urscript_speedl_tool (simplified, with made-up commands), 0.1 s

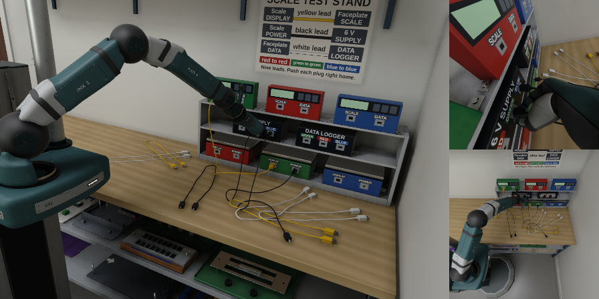R 136 398 1202, 12 55 82, 80 43 -41, 4, tips 16 34 124, 15 61 127, 7 45 63. Base. Camera 584, 2 37 93, 100 -5 0

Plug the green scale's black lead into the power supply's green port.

speedl(in_tool([-0.009, 0.000, -0.016, -0.05, -0.01, 0.01]), a=5)
rq_move(235)
set_thumb([0.000, -0.017, 0.000])
set_index([0.008, 0.018, -0.010])
set_middle([0.000, -0.005, 0.021])
set_base([0.000, 0.000, 0.00])
